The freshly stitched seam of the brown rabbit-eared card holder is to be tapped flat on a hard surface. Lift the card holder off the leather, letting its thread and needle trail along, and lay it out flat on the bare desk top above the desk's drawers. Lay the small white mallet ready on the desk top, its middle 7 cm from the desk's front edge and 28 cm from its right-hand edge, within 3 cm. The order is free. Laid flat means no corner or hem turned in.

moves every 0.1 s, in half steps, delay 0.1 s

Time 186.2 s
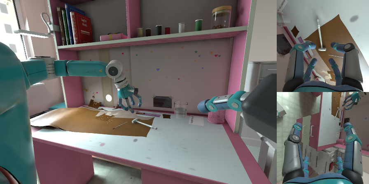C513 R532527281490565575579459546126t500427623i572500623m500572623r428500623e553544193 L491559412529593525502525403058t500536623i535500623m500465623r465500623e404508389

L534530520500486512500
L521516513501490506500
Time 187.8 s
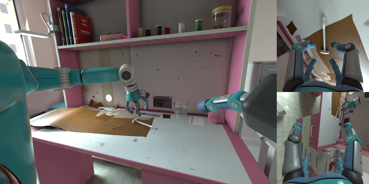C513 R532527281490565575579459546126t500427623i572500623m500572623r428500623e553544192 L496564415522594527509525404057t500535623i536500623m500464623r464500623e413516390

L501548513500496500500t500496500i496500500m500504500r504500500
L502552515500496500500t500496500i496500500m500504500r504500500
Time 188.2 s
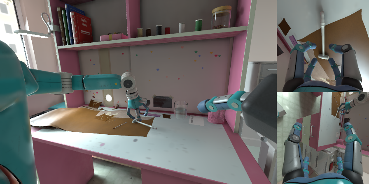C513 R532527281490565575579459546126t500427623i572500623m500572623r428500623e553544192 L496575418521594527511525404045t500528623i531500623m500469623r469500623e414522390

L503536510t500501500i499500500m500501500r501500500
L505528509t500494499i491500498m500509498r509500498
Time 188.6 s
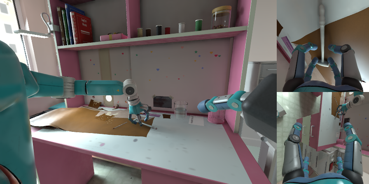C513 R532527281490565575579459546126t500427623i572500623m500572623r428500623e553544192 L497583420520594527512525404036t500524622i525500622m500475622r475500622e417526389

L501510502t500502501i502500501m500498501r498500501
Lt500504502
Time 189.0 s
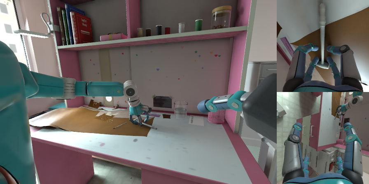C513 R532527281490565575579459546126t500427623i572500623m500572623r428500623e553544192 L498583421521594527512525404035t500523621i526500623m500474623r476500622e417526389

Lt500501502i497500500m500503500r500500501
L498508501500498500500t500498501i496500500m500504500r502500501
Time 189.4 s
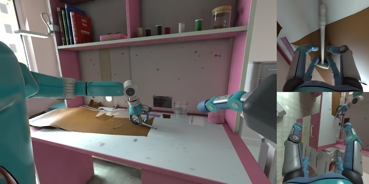C513 R532527281490565575579459546126t500427623i572500623m500572623r428500623e553544192 L498583421521594527513525404031t500521622i523500623m500477623r478500622e417526389

Lt500497501i496500500m500504500r503500501
L498508501t500497501i496500500m500504500r504500501
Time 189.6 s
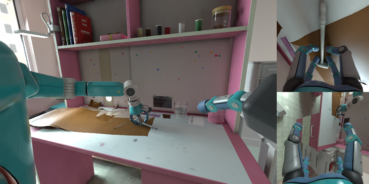C513 R532527281490565575579459546126t500427623i572500623m500572623r428500623e553544192 L498583421521594527513525404027t500519623i522500623m500478623r479500623e417526389

Lt500496500i496500500m500504500r504500500
Lt500496500i496500500m500504500r504500500
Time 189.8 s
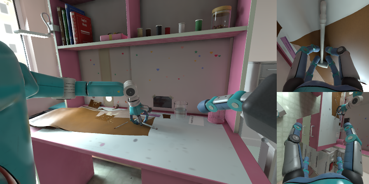C513 R532527281490565575579459546126t500427623i572500623m500572623r428500623e553544192 L498583421520594527513525404023t500517623i519500623m500481623r481500623e417526389

Lt500496500i496500500m500504500r505500500
Lt500496500i495500500m500499500
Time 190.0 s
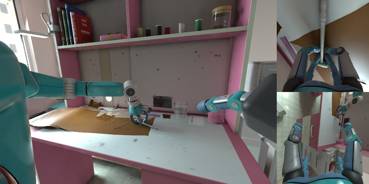C513 R532527281490565575579459546126t500427623i572500623m500572623r428500623e553544192 L498583421520594527513525404018t500514623i517500623m500483623r483500623e417526389

Li495500500m500499500r504500500
Lt500496500i495500500r504500500
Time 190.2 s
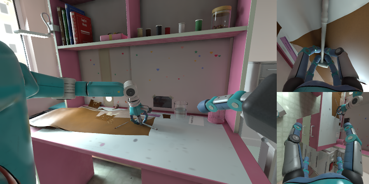C513 R532527281490565575579459546126t500427623i572500623m500572623r428500623e553544192 L498583421520594527513525404017t500512623i515500623m500482623r485500623e417526389

Lt500502500i501500500r504500500
Li501500499r504500500
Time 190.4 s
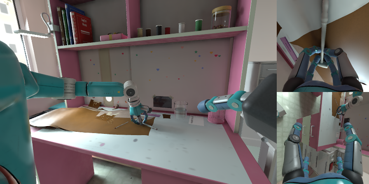C513 R532527281490565575579459546126t500427623i572500623m500572623r428500623e553544192 L498583421521594527513525404016t500511623i515500624m500482623r488500623e417527389

Lr504500500
Lt500502501r504500500
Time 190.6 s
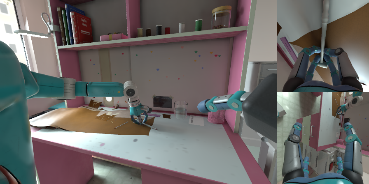C513 R532527281490565575579459546126t500427623i572500623m500572623r428500623e553544192 L498583421521594527513525404017t500513622i516500623m500482623r489500623e417527389

Li499500500m500501500r501500500
Lt500496498i491500496m500509496r507500495
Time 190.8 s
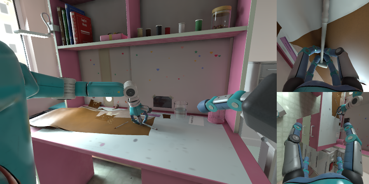C513 R532527281490565575579459546126t500427623i572500623m500572623r428500623e553544192 L498583421521594527513525404018t500513622i516500623m500482623r490500623e417527389

Lt500491496i484500492m500516493r515500491
Lt500489494i480500489m500519490r518500488
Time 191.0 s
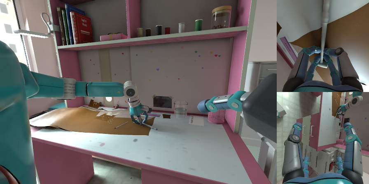C513 R532527281490565575579459546126t500427623i572500623m500572623r428500623e553544192 L498584421521594527513525404014t500511621i514500622m500484622r491500622e417527389

hold
hold
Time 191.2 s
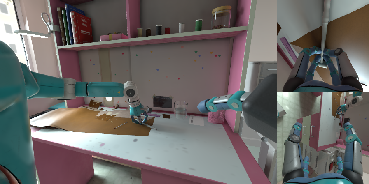C513 R532527281490565575579459546126t500427623i572500623m500572623r428500623e553544192 L498584421521594527513525404012t500510621i513500622m500485622r492500621e417527389

L497500499t500496498i489500495m500510495r510500495
Lt500499500i494500498m500505498r505500498
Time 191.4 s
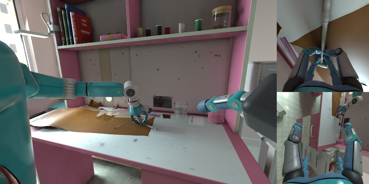C513 R532527281490565575579459546126t500427623i572500623m500572623r428500623e553544192 L498584421521594527513525404011t500510621i513500622m500485622r492500621e417527389

hold
hold
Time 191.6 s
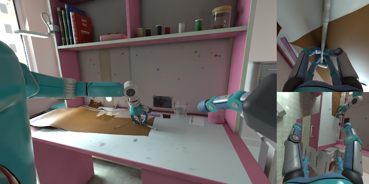C513 R532527281490565575579459546126t500427623i572500623m500572623r428500623e553544192 L498584421521594527513525404013t500511622i514500623m500484622r491500622e417527389

L496500500
hold
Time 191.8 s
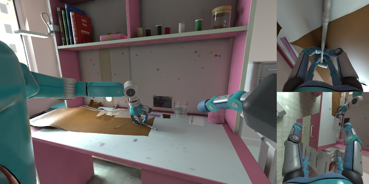C513 R532527281490565575579459546126t500427623i572500623m500572623r428500623e553544192 L498583421521594527513525404013t500511622i514500623m500484622r491500622e417527389

L497500499
hold
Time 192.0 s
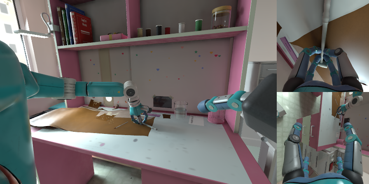C513 R532527281490565575579459546126t500427623i572500623m500572623r428500623e553544192 L498583421521594527513525404013t500511622i514500623m500484622r491500622e417526389

L497496499
L497482499
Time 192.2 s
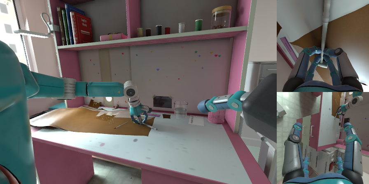C513 R532527281490565575579459546126t500427623i572500623m500572623r428500623e553544192 L498583421521594527513525404013t500511622i514500623m500484622r491500622e417526389

L497466499i493500496r507500496
L497452499t500497498
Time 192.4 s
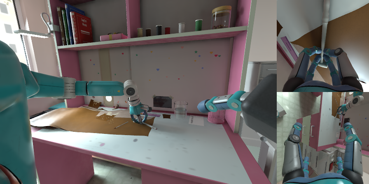C513 R532527281490565575579459546126t500427623i572500623m500572623r428500623e553544192 L498580421520594527513525404013t500511622i513500623m500484622r491500622e417525389

L499450498
L499466498i494500497
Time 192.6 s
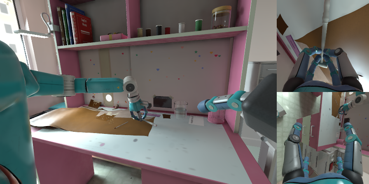C513 R532527281490565575579459546126t500427623i572500623m500572623r428500623e553544192 L498575421520594527513525404012t500510621i512500622m500485622r491500622e416522390

Li494500497m500506497
L498496501i493500497m500507497r508500496
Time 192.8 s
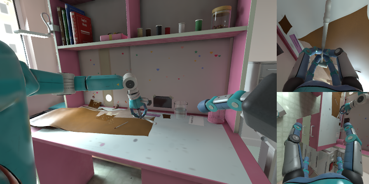C513 R532527281490565575579459546126t500427623i572500623m500572623r428500623e553544192 L498574421520594527513525404012t500510621i512500622m500485622r491500622e416521390

Lt500497498i491500496m500509496r509500495
L500496496t500496498i490500495m500510495r510500494
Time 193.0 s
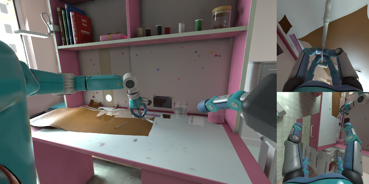C513 R532527281490565575579459546126t500427623i572500623m500572623r428500623e553544192 L498574421520594527513525404012t500510621i512500622m500485622r491500622e416521390

L505494481t500495497i489500494m500511494r512500493
L512490461500498500500
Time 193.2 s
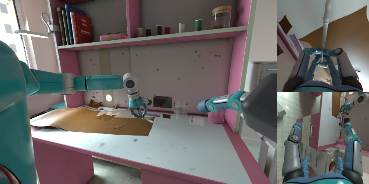C513 R532527281490565575579459546126t500427623i572500623m500572623r428500623e553544192 L498573419520594527513525404011t500510621i512500622m500485622r491500622e417521390

L520484442500494500500
L525482431500492500500e522516499
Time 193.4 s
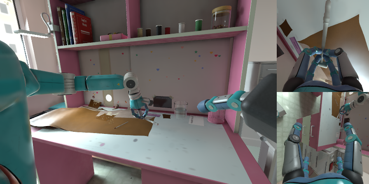C513 R532527281490565575579459546126t500427623i572500623m500572623r428500623e553544192 L500572414520594528515525404011t500510621i512500622m500485622r491500622e418522390

L529484417500492500500
L531484409500492500500
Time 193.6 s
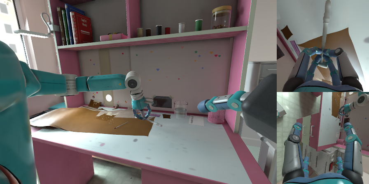C513 R532527281490565575579459546126t500427623i572500623m500572623r428500623e553544193 L503571405519594528518525405011t500510621i512500622m500485622r491500622e421524390

L533484405500492500500
L533488405500492500500
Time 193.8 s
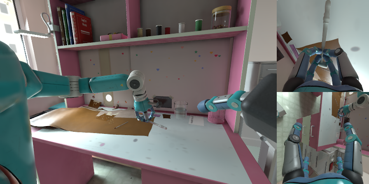C513 R532527281490565575579459546126t500427623i572500623m500572623r428500623e553544193 L507569395518594529521525405011t500510621i512500622m500485622r491500622e426526389

L533494405500492500500
L532500403500492500500
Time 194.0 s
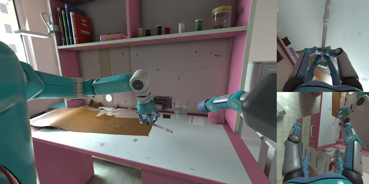C513 R532527281490565575579459546126t500427623i572500623m500572623r428500623e553544193 L510569387517594529523525406011t500510621i512500622m500485622r491500622e429527389

L533506405500492500500
L533512408498492501500e571506483
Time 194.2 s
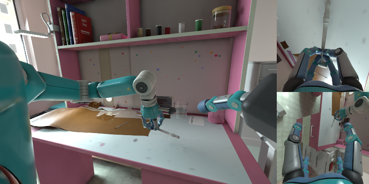C513 R532527281490565575579459546126t500427623i572500623m500572623r428500623e553544193 L514569376516594530526525407011t500510621i512500622m500485622r491500622e437531387

L529518414498492501500e565494484
L524524424500494500500t500494497i488500494m500512494e556498482
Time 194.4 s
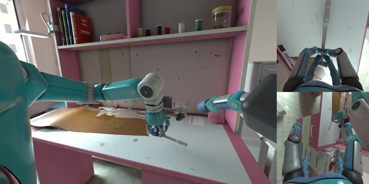C513 R532527281490565575579459546126t500427623i572500623m500572623r428500623e553544193 L518572365515594530529525408011t500510621i512500622m500485622r491500622e448531384

L516534447t500495497i489500494m500511494e538504485
L507540473499498498500e517510490
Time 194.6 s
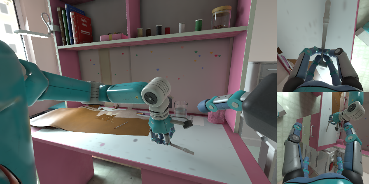C513 R532527281490565575579459546126t500427623i572500623m500572623r428500623e553544192 L520576358514594531530526408011t500510621i512500622m500485622r491500622e453532382

L501536490
L498528497
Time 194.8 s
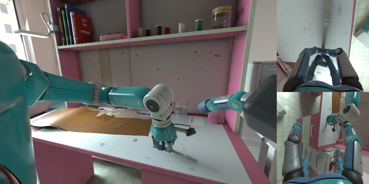C513 R532527281490565575579459546126t500427623i572500623m500572623r428500623e553544193 L521580357515594531531525408011t500510621i512500622m500485622r491500622e453533381

L499520498
L500516500
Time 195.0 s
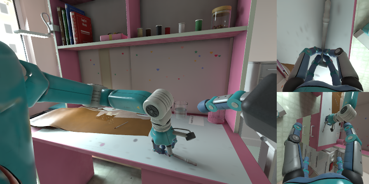C513 R532527281490565575579459546126t500427623i572500623m500572623r428500623e553544193 L521582357515594531531525408011t500510621i512500622m500485622r491500622e453534381

L500510500
hold
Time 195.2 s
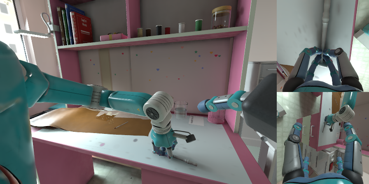C513 R532527281490565575579459546126t500427623i572500623m500572623r428500623e553544193 L521584357515594531531525408010t500509620i512500622m500486622r492500622e453535381

Lt500494497i488500493m500512493r513500492
Lt500493497i486500492m500514493r515500491
hold
L497502499t500508504i501500501m500499501r499500501
L497498499t500540508i535500507m500467507r463500507
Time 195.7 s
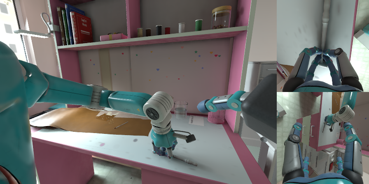C513 R532527281490565575579459546126t500427623i572500623m500572623r428500623e553544193 L521584357515594531531525408010t500509621i512500622m500486622r492500622e453535381

Lt500558504i556500503m500448503r439500502
L498498501t500557500i558500499m500444499r438500499
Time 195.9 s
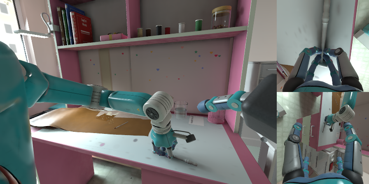C513 R532527281490565575579459546126t500427623i572500623m500572623r428500623e553544193 L521582357516594531531525408034t500521625i525500627m500473627r481500626e453534381

L495506499t500554491i537500494m500464494r442500490
L494508497500500504500t500543486m500483495r449500484
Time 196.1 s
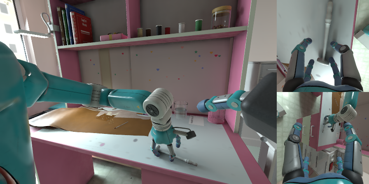C513 R532527281490565575579459546126t500427623i572500623m500572623r428500623e553544192 L521580357517594531532525408087t500545629i556500628m500444628r460500629e453534381

L492496498m500495498r450500480
L493480499t500500501r458500478
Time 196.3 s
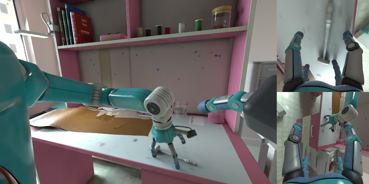C513 R532527281490565575579459546126t500427623i572500623m500572623r428500623e553544192 L521580357514594530531525408126t500582618i572500623m500428623r429500624e454533381

L496448505t500490506r496500497
L491432508502498499500t500488507r515500509e497458515
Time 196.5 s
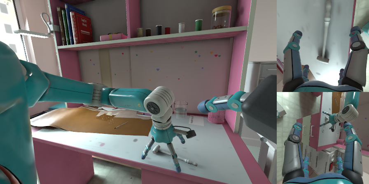C513 R532527281490565575579459546126t500427623i572500623m500572623r428500623e553544193 L521577357514594531531525408126t500583618i573500623m500427623r406500611e454531382

L474436531500492500500r520500512e476442527
L456446553500488500500r515500508
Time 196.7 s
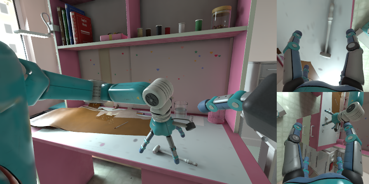C513 R532527281490565575579459546126t500427623i572500623m500572623r428500623e553544193 L519570359514594531532525409126t500575622i573500623m500427623r416500618e452525385

L442466568500484500500
L433484577502482499500t500499500
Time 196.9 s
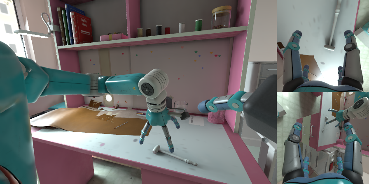C513 R532527281490565575579459546126t500427623i572500623m500572623r428500623e553544193 L514565365513594532537525411126t500573623i573500623m500427623r425500622e444520388

L433494580502482499500
L434496581500482500500
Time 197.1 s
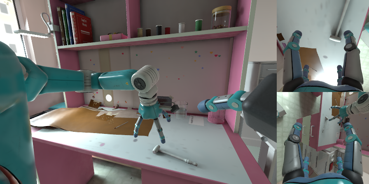C513 R532527281490565575579459546126t500427623i572500623m500572623r428500623e553544193 L509564372511594533542525413126t500573623i573500623m500427623r426500623e440519389

L434496581500482500500
L434496581502482499500
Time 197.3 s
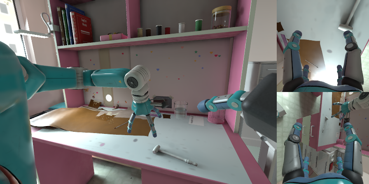C513 R532527281490565575579459546126t500427623i572500623m500572623r428500623e553544193 L500564383509594534549525417126t500572623i573500623m500427623r427500623e425512392

L433496580502482499500
L433494580500482500500
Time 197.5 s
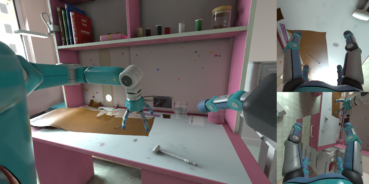C513 R532527281490565575579459546126t500427623i572500623m500572623r428500623e553544193 L492564392507593535555526420126t500572623i573500623m500427623r427500623e417507391

L433494580500482500500
L434496579501482502500
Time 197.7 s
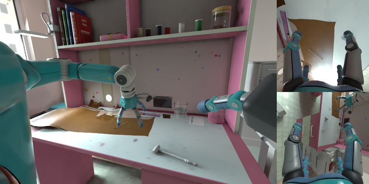C513 R532527281490565575579459546126t500427623i572500623m500572623r428500623e553544193 L485563401505594535560526424126t500572623i573500623m500427623r427500623e410502390

L434496581503482501500
L434496581502482499500
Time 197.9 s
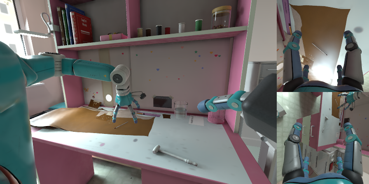C513 R532527281490565575579459546126t500427623i572500623m500572623r428500623e553544193 L478563410502593536565526429126t500572623i573500623m500427623r427500623e405496389

L433494580500482500500
L433494580500480500500
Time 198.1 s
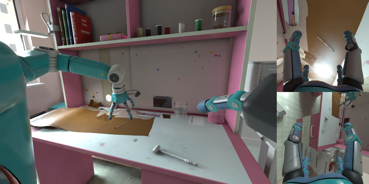C513 R532527281490565575579459546126t500427623i572500623m500572623r428500623e553544193 L472563416500593536568526432126t500572623i573500623m500427623r427500623e403494388

L434496581502480499500
L434496581502482499500
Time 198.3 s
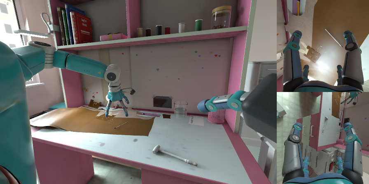C513 R532527281490565575579459546126t500427623i572500623m500572623r428500623e553544193 L465563425498593536573526437126t500572623i573500623m500427623r427500623e401490386

L433496580502482499500
L435496576502482499500
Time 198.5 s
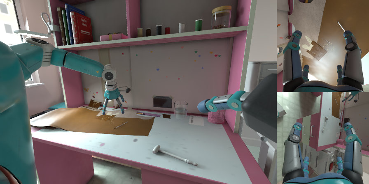C513 R532527281490565575579459546126t500427623i572500623m500572623r428500623e553544193 L456562436495593536578526444126t500572623i573500623m500427623r427500623e399487385

L441496570500484500500
L450496561500486500500
